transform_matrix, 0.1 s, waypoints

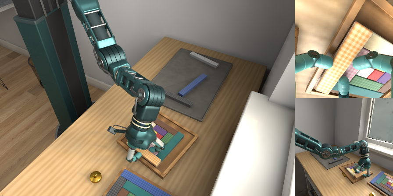R 489 -379 790, 7 16 -99, 37 91 17, 34, tips 0 -27 136, 21 12 136, -21 12 136. Base. Camera 635 -785 1473, -23 67 -70, 95 32 0
matrix: -0.927 0.368 0.071 0.489 0.374 0.914 0.157 -0.379 -0.007 0.172 -0.985 0.790; gripper: 0.034; thumb: 0.000 -0.027 0.136; index: 0.021 0.012 0.136; middle: -0.021 0.012 0.136
base: 0.000 0.000 0.000

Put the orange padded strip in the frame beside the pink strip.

matrix: -0.927 0.367 0.071 0.489 0.374 0.914 0.157 -0.378 -0.007 0.173 -0.985 0.783; gripper: 0.020; thumb: 0.000 -0.022 0.134; index: 0.020 0.010 0.136; middle: -0.020 0.009 0.136
